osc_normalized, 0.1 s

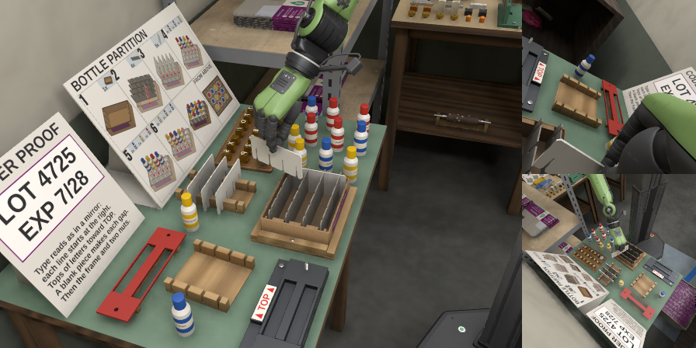R 304 -501 143, 8 -12 -99, 100 -5 9, 0, tips 15 42 124, 17 54 125, 7 45 63, -10 43 56. Base. Camera 871 25 688, -55 -56 -62, -68 73 -5

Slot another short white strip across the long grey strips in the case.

[-0.030, 0.057, 0.003, 0.007, 0.006, 0.110, 1.00, 0.000, 0.000, 0.000, 0.000, 0.000, 0.000, 0.000, 0.000, 0.000, 0.000, 0.000, 0.000, 0.000, 0.000, 0.000]
